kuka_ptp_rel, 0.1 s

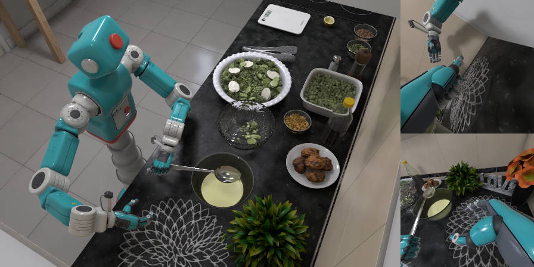R joints 65 73 -37 74 -61 74 -149, 385 -286 1100, 0 86 -50, 97 -13 -23, 41, tips 10 6 82, 14 56 82, 3 56 82, -8 56 81, -18 58 72. L joints 55 10 -60 97 66 -49 -21, 323 -141 975, 13 -44 -89, -8 89 -45, 0, tips 36 -66 51, 16 -31 37, 3 -30 36, -9 -28 32, -20 -28 31. Torso joints 382. Camera 719 -502 1936, -31 49 -82, 88 48 -4

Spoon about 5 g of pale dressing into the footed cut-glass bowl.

R: GRIP(41.3)
